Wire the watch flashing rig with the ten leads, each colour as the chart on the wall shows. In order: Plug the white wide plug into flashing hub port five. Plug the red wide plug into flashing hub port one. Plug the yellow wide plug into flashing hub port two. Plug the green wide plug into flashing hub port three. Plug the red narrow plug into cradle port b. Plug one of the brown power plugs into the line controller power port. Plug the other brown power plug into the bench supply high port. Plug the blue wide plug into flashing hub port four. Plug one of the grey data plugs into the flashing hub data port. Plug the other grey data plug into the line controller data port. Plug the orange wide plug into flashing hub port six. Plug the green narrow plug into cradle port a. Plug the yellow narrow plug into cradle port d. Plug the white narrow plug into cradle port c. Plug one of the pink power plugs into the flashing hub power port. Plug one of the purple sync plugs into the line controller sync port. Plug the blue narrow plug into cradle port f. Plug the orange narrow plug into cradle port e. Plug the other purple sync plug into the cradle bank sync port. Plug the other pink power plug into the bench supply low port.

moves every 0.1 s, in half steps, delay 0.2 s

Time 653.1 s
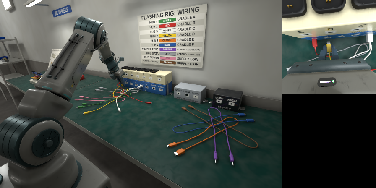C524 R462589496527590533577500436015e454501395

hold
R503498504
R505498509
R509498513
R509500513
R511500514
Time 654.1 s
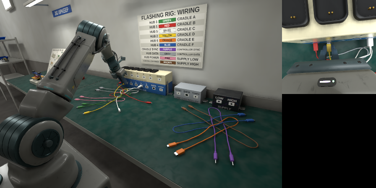C524 R463589499527590533577500436015e454504397

hold
R505500504
R499500497503500499500
R497500496
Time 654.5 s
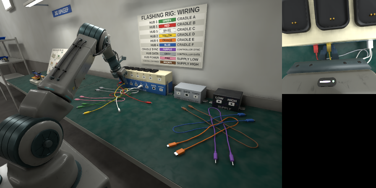C524 R464589500527591532577499436015e455507398

hold
hold
R500500496500500500514
hold
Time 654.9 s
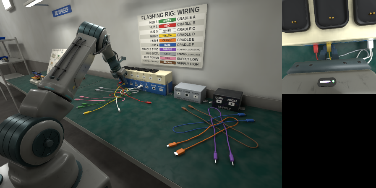C524 R464589500527590533577500436015e454505398

hold
hold
R495488493
R485468481
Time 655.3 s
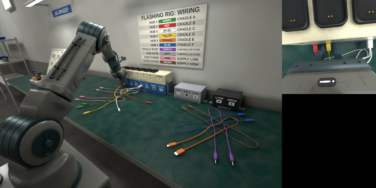C524 R464589499527590533577500437029e455505397

R468454465500494500500e499456466
R454458449500482500500
R447472444498464499500
R446484445498446499500
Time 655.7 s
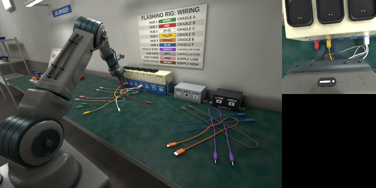C524 R461584496527590534578500437029e454500394

R445492449499434502500
R447498448499430502500
R446498447500428500500
R444502446500428500500e558498462
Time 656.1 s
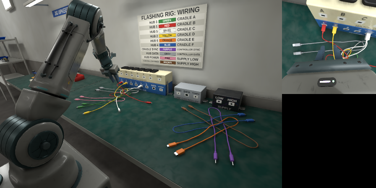C524 R450580486515590540594500467029e457490383

R444502446500428500500e567510466
R446502445499428502500
R446500445499426502500
R445500443498426499500
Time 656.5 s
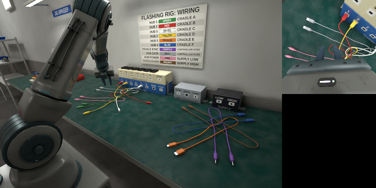C524 R439580475494590542599499515029e467488374

R445502443498428499500
R445502443499428502500
R448502442499428502500
R451500441499428502500e548556510
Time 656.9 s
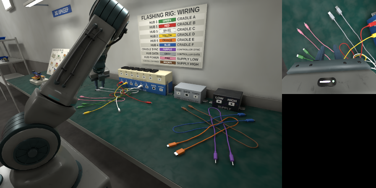C524 R428579464475591534579499561029e480494371

R449502440498428499500e538556518
R452506439498428499500e528556525
R452508439500430500500
R453512442500432500500
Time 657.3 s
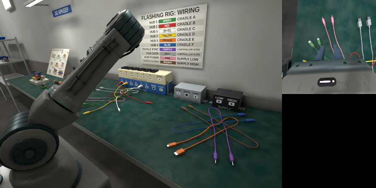C524 R417580452461591517540500592029e489504372

R458524449500444500500
R465540457498460499500
R475544468498478499500
R488538483
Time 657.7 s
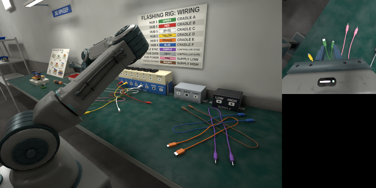C524 R408582440458591498495499600029e491513378

R495528496500498500500
R500516500
R502508501
hold
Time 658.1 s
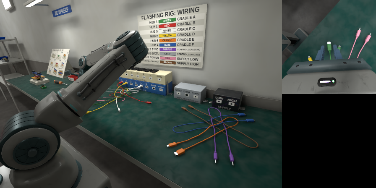C524 R404590436459591493485500599029e491516381

hold
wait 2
R500502500
R498506499
R498510499
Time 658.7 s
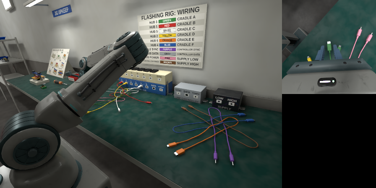C524 R405591436459591493485500599029e491517381

R500510500
R500510500
R500510500e505514504
R500512500e505514504
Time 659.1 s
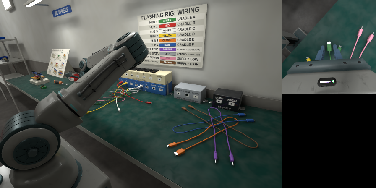C524 R404593436459591493485500599029e491517381

R500512500e503510504
R500512500e501504503
R500512500e501506503
R500512500e501506503
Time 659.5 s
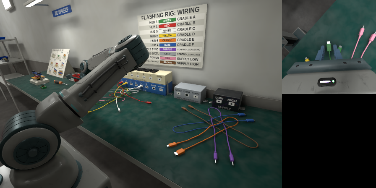C524 R404595436459591493485500599029e491519382

R498512499e501506503
R500500500
hold
hold
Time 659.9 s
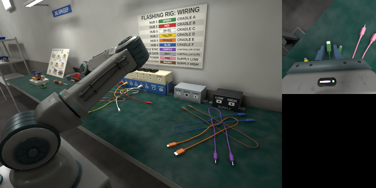C524 R405597436459591494485500599029e491520383

hold
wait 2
R498500499
R498500499500500500471
hold
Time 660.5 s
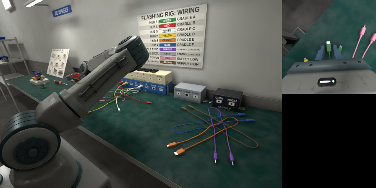C524 R405597436459591493485500599029e491520383

hold
hold
hold
hold
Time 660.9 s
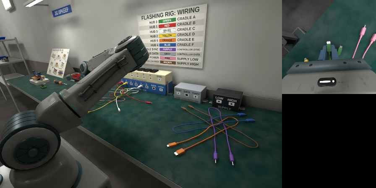C524 R404597436459591493485500599015e491520383

R504472502
R506446505500506500500
R519436516500524500500
R531446528499542502500
R544462539501558503500
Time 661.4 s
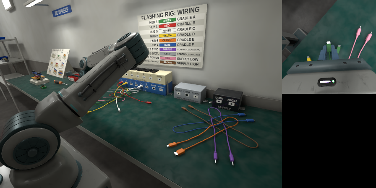C524 R405590437459591495488500599015e491517381

R550474544502568501500e499448455
R553486546500572500500
R556492549500572500500
R558498550500572500500
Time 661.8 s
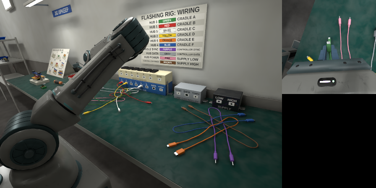C524 R414583445459591512529500596015e492507373

R559498548502574501500
R560500546502574501500
R561500545502572501500
R561500545500572500500e433452501
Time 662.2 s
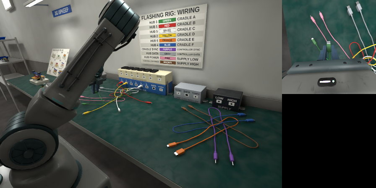C524 R426582455470590531572500569015e486496367

R561500545501574498500e429458508
R561500543501574498500e426466515
R562500541500574500500
R562500541500574500500
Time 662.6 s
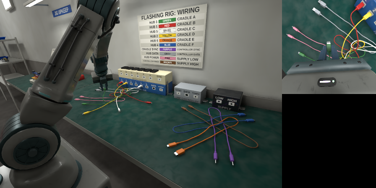C524 R438582463489590542597500526015e473486367

R562502541500572500500
R561504540501572498500
R561506538501572498500
R560508542501564498500
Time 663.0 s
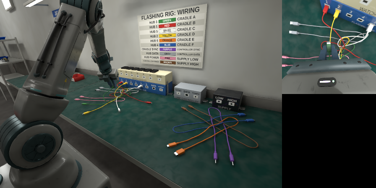C524 R451583472510590542597500476015e460483372

R559514544500550500500
R556524549500530500500e512548548
R549530550
R536524544
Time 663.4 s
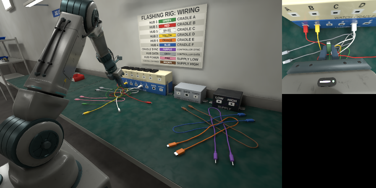C524 R463585480526590534579500439015e454487382

R527512531
R514504518
R507502508
R501500503
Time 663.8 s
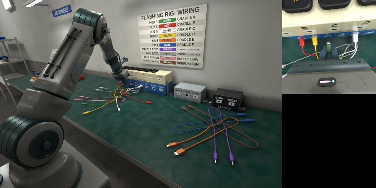C524 R470589488527590534578500437015e457496389

hold
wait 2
R505498504
R506498510
R509498513
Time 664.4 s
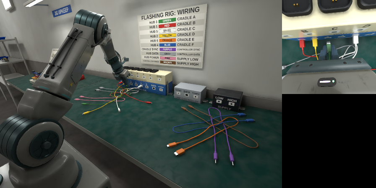C524 R470589489527590534578500437015e458497389

R509500513
R511498514
R514500513503500499500
R516498517
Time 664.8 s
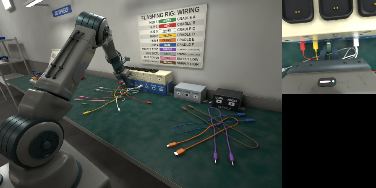C524 R472589491527590534578500437015e459498391

R518498522
R519498525
R515498520506500496500
R505498504505500498500
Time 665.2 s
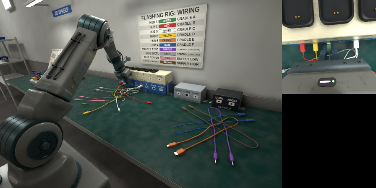C524 R473589492527591533578499437015e459501392

R499498497503500499500
R500498496
R499498497
hold
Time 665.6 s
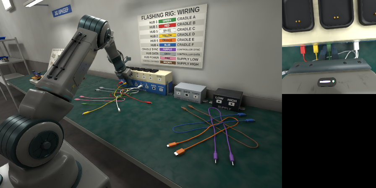C524 R474589493527590534578500437015e459500392

hold
R500498496500500500511
hold
hold
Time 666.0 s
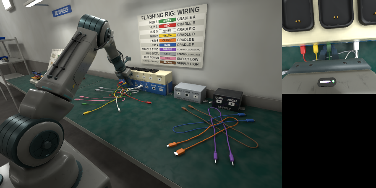C524 R474589493527590534578500437015e459500392

R500500500
R498490495
R494466480
R500452458500506500500
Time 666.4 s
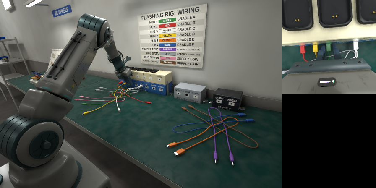C524 R474589492527590534578500437026e459500391

R517454437500518500500
R535468423497534501500e496452454
R544478417496550503500
R549488412496562505500
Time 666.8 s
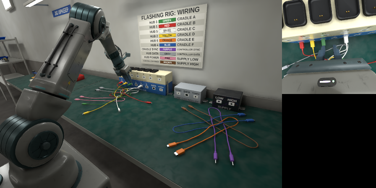C524 R475580483530590532573500431026e458492385

R551494413497568505500
R553496412497570505500
R553496412497570505500
R551496412497568505500
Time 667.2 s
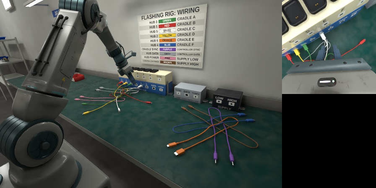C524 R485578466537591516538501407026e456485378

R549496412497568505500
R549500412499568506500e514492480
R546506418500566504500
R541518429500554504500
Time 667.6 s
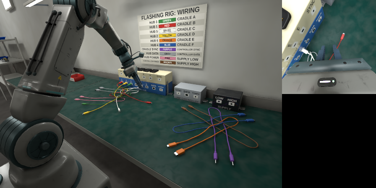C524 R495577448537593497490500400026e455482374

R532536442499538502500
R521544461499522502500
R510540483
R502528496
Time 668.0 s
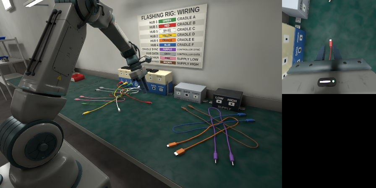C524 R502582434532594485457500410026e458481371

R500516500
R500508500
hold
hold
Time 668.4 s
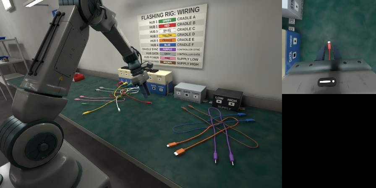C524 R503587433531594485456500410026e460483373

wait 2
R500504500
R501508498500502500500
R501512498
R500512500500502500500
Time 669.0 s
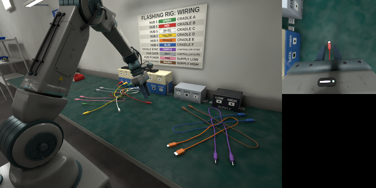C524 R503588433531594485456500410026e460483373

R500512500
R500512500500502500500
R500512500
R500512500
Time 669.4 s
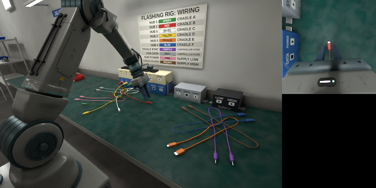C524 R503590433531594484455500411026e460484374

R501512498501502498500
R501514498
R500512500
R502512501
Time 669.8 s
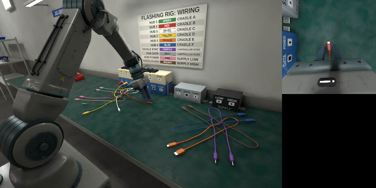C524 R503593433531594484453500411026e460485375

R502512501
R500512500
R500512500
R500512500
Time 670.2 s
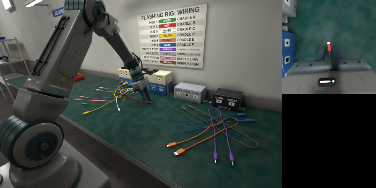C524 R503595433531594484453500412026e461486377

R500512500
R500500500
hold
hold
